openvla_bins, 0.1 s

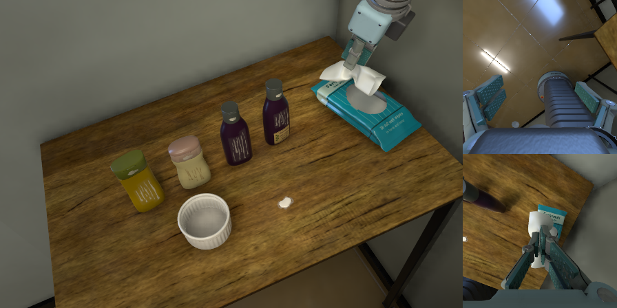R 218 -170 685, -3 37 93, 63 -71 31, 2. L -281 377 209, 14 61 78, 39 -76 52, 120. Camera 614, -14 -61 -78

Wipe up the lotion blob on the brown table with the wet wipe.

120 136 123 129 123 118 0 128 128 128 128 128 128 255
